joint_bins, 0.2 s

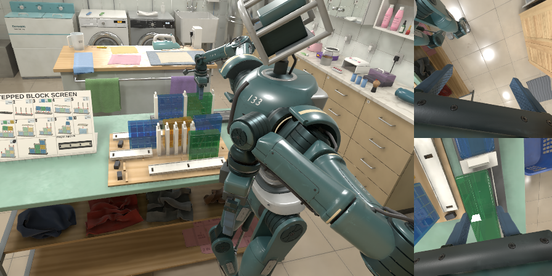R joints 71 115 -107 64 -66 63 -59, 72 -758 172, 0 0 -100, 3 -100 0, 50. L joints 123 89 -95 144 -66 106 -156, 238 301 374, 0 0 -100, 57 82 0, 110. Torso joints 483. Base. Camera 449 733 855, -24 -81 -53, -97 24 7

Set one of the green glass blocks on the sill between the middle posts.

131 122 125 115 132 131 121 92 128 128 128 128 128 128 128 255 128 128 128 128
